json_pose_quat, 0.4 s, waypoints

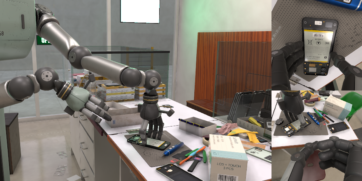R 598 -57 149, 72 40 -57, 60 -77 22, 0, tips 0 0 145, 23 11 108, 0 11 108, -23 11 108. L 690 123 24, 0 0 -100, -15 -99 0, 65, tips 0 42 145, 23 -40 147, 0 -40 147, -23 -40 147. Camera 1013 -813 417, -37 91 -20, 92 38 1
{"right": {"position": [0.598, -0.057, 0.149], "rotation": [0.055, -0.820, -0.338, -0.459], "gripper": 0.000, "thumb": [0.000, 0.000, 0.145], "index": [0.023, 0.011, 0.108], "middle": [0.000, 0.011, 0.108], "ring": [-0.023, 0.011, 0.108]}, "left": {"position": [0.690, 0.123, 0.024], "rotation": [0.002, -0.997, 0.073, 0.002], "gripper": 0.065, "thumb": [0.000, 0.042, 0.145], "index": [0.023, -0.040, 0.147], "middle": [0.000, -0.040, 0.147], "ring": [-0.023, -0.040, 0.147]}}

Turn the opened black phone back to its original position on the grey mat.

{"right": {"ring": [-0.023, 0.011, 0.109]}, "left": {"position": [0.690, 0.123, 0.022], "rotation": [0.002, -0.997, 0.078, 0.003], "gripper": 0.056, "thumb": [0.000, 0.034, 0.145], "index": [0.023, -0.041, 0.147], "middle": [0.000, -0.039, 0.147], "ring": [-0.023, -0.039, 0.147]}}
